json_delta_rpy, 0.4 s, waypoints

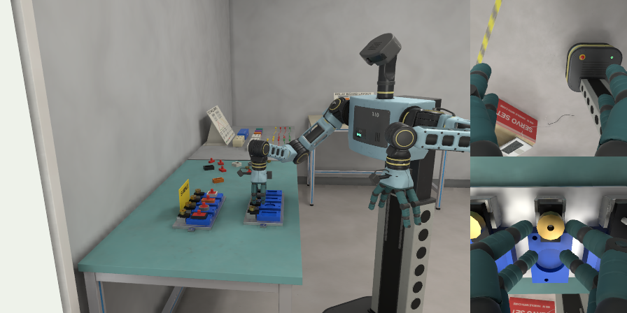R 517 -180 61, 0 -1 -100, -50 -87 1, 32, tips 19 -24 131, 19 25 132, -19 20 131, -19 -20 131. L 373 400 199, 0 0 -100, 0 -100 0, 112, tips 19 66 131, 19 -66 131, -19 -66 131, -19 66 131. Base. Camera 1130 1126 621, -35 -90 -25, -93 37 -3

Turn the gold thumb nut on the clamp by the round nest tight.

{"right": {"position": {"x": -1.4, "y": -6.0, "z": 0.9}, "rotation": {"roll": 0.0, "pitch": 0.1, "yaw": 17.8}, "thumb": {"thumb_x": 0.0, "thumb_y": -0.6, "thumb_z": 0.0}, "index": {"index_x": 0.0, "index_y": -0.7, "index_z": -1.0}, "middle": {"middle_x": 0.0, "middle_y": 3.1, "middle_z": 0.0}, "ring": {"ring_x": 0.0, "ring_y": -2.6, "ring_z": 0.5}}, "left": {"rotation": {"roll": 0.1, "pitch": 0.0, "yaw": 0.0}}, "base": {"forward": 0.1, "left": -0.1, "turn_left": 0.0}}
